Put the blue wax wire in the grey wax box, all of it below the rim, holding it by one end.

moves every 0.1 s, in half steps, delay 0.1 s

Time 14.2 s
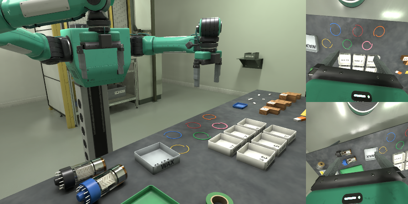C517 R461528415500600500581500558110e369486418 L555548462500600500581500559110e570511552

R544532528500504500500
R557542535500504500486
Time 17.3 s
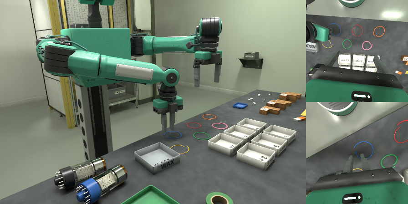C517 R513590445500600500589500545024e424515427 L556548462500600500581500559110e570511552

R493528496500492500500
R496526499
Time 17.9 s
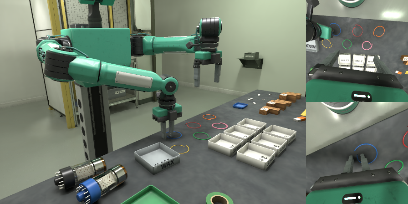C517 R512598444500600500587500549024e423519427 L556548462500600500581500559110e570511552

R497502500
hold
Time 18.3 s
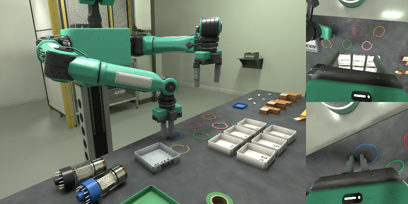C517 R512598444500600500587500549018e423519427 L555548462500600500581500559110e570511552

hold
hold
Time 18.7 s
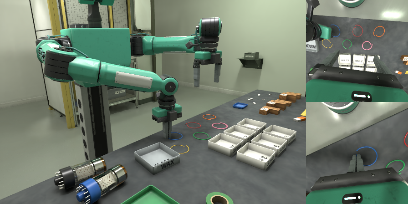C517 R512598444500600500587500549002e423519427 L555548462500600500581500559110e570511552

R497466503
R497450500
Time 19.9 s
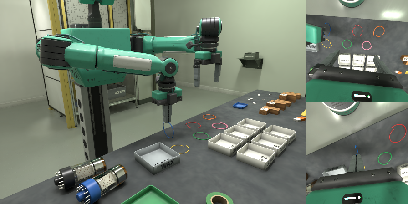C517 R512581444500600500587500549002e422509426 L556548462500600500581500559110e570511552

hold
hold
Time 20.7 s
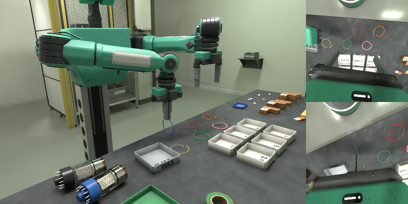C517 R512576443500600500587500550002e421507426 L556548462500600500581500559110e570511552

R482466430500494500500
R477484411500494500500
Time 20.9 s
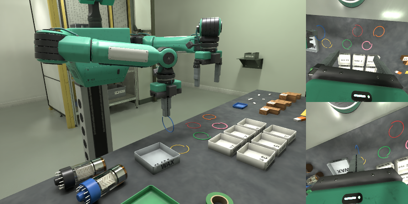C517 R510571437501600500585500552002e419505425 L556548462500600500581500559110e570511553

R477494405500494500500
R477498405500494500500
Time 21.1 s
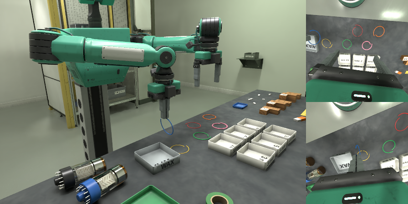C517 R508570426500600500584500554002e416505424 L556548462500600500581500559110e570511553

R479500418500494500500
R482502433499496499500
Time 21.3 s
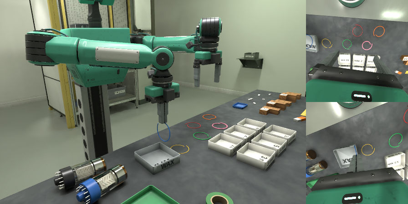C517 R506570414500600501582500557002e413506422 L556548462500600500581500559110e570511553

R487502451499496499500
R491500465
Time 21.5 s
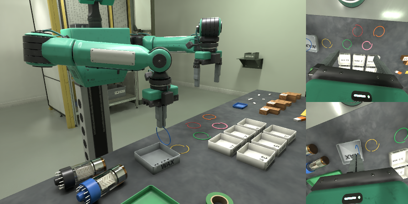C517 R504570409500600500582499557002e412506422 L555548462500600500581500559110e570511553

R493498483499498501500
hold
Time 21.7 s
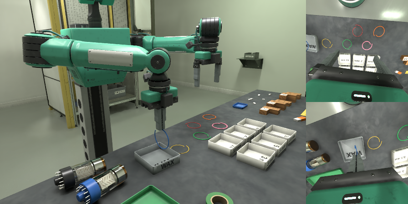C517 R504571406500600500581499558002e412507422 L555548462500600500581500559110e570511553

hold
hold
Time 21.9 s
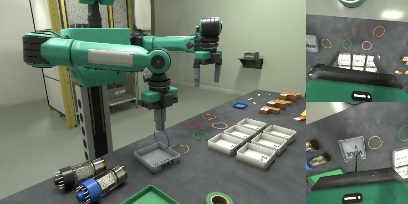C517 R504571406500600500581500559002e412507422 L556548462500600500581500559110e570511553

R499498501
R500500503
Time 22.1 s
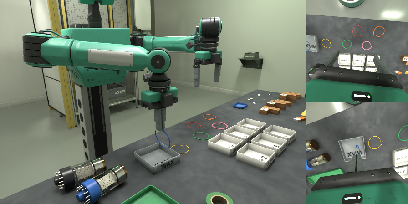C517 R504570406500600500581500558002e412507422 L555548462500600500581500559110e570511553

R506514508
R512532513500500497500
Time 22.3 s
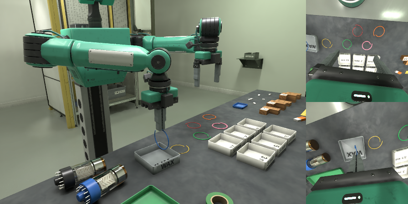C517 R504572406500600500581500558002e413507422 L555548462500600500581500559110e570511553

R512540513
R506538508
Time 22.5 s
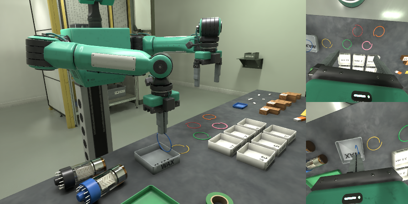C517 R506575407501600500581500558002e413509422 L556548462500600500581500559110e570511553

R488526495
R472514483
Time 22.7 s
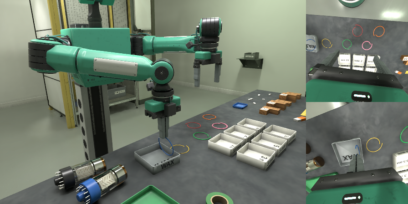C517 R506579408501600500581499559002e414511423 L556548462500600500581500559110e570511553

R460514476
R459522474
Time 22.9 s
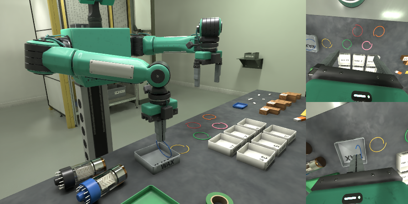C517 R503581405501600500581499559002e412512422 L556548462500600500581500559110e570511553

R462530474
R468534479
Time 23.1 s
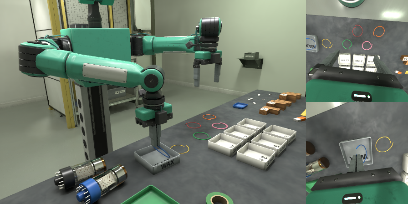C517 R498585401501600500581499558002e407514420 L555548462500600500581500559110e570511553

R481532488
R491530498
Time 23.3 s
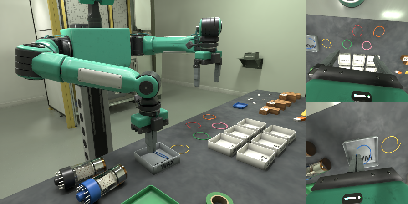C517 R496588400501600500581499559002e405515419 L555548462500600500581500559110e570511553

R499528501
R500524503e514508505
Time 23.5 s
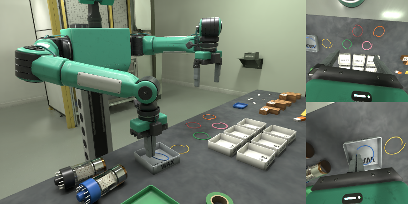C517 R495592400501600500581499559002e405517419 L555548462500600500581500559110e570511553

R499518501e513508503
R499510501
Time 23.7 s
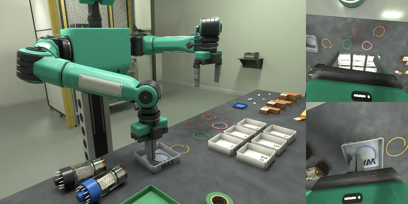C517 R495594400501600500581500559002e406518420 L555548462500600500581500559110e570511553

hold
R499498501
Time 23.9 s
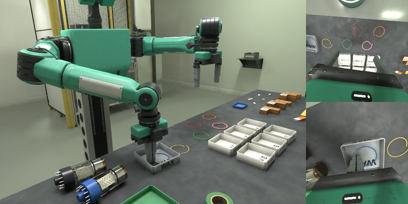C517 R496595400501600500581499559002e406519420 L555548462500600500581500559110e570512552

hold
hold
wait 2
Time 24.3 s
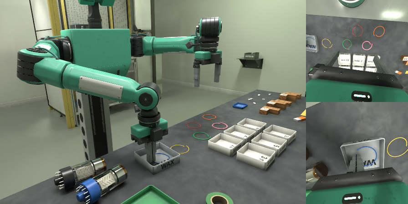C517 R496595400501600500581499559002e406519420 L555548462500600500581500559110e570511552

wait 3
R499498501500500500512
hold
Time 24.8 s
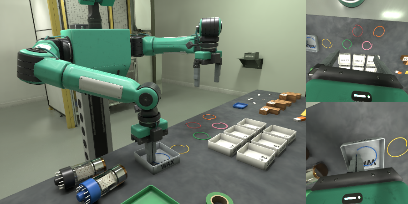C517 R496595400501600500581499559004e406519420 L555548462500600500581500559110e570511552

hold
hold
R497490503
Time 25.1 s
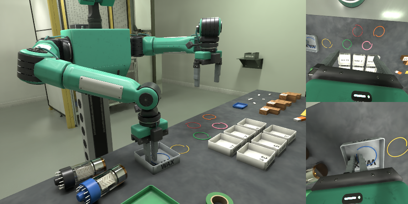C517 R496595400501600500581499559014e406519420 L555548462500600500581500559110e570511552

R497476503
R499456501
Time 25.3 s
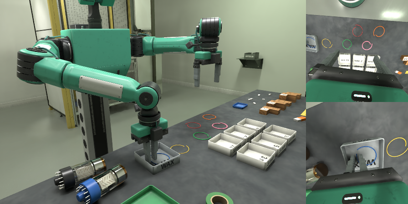C517 R496594400501600500581499559014e406518420 L555548462500600500581500559110e570511552

R499440501
R493430505500500500530
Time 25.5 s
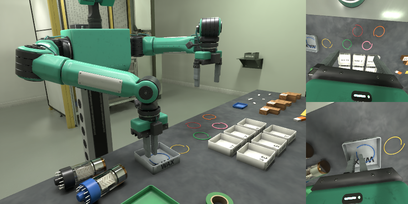C517 R496589400501600500581499559014e406516419 L555548462500600500581500559110e570511552

R488422508
R482422514500500500540
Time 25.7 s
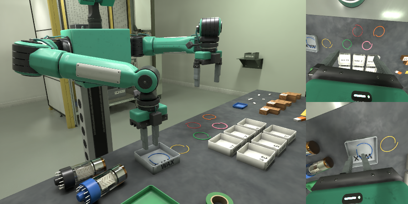C517 R495581401501600500581499558039e404512419 L556548462500600500581500559110e570511552

R477428520500500500539
R476442521500500500540
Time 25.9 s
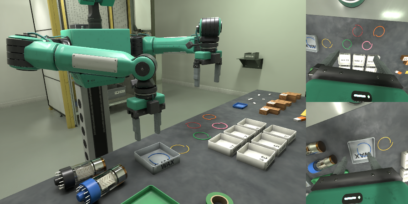C517 R493573402501600500581499559076e402508418 L555548462500600500581500559110e570511552

R477460520501500501527
R482476514
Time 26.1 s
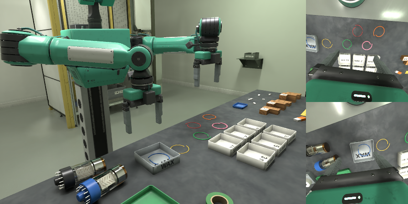C517 R491567405501600500581499559110e398505417 L555548462500600500581500559110e570511552

R491490508
R497496503
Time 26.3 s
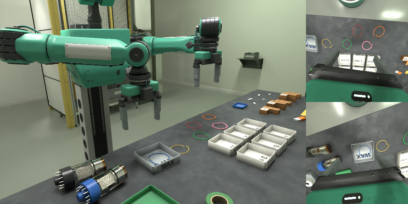C517 R489565406501600500581499558110e396503417 L555548462500600500581500559110e570511552

hold
hold
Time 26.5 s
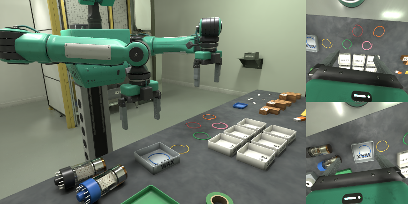C517 R489565406501600500581499558110e396503417 L555548462500600500581500559110e570511552

hold
hold
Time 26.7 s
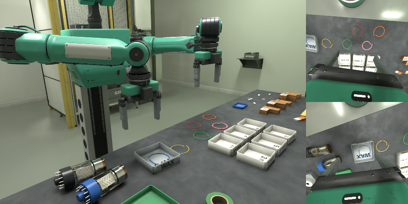C517 R489565406501600500581499558110e396503417 L555548462500600500581500559110e570511552

hold
hold
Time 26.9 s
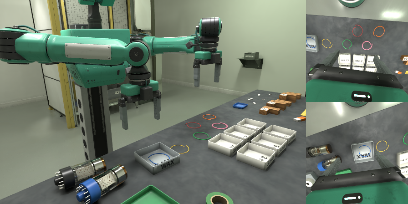C517 R489565406501600500581499558110e396503417 L555548462500600500581500559110e570511552

hold
hold
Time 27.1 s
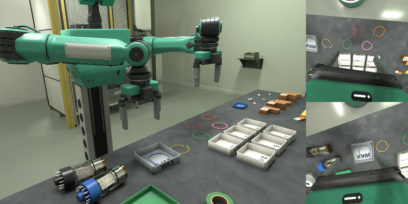C517 R489565406501600500581499558110e396503417 L555548462500600500581500559110e570511552

done
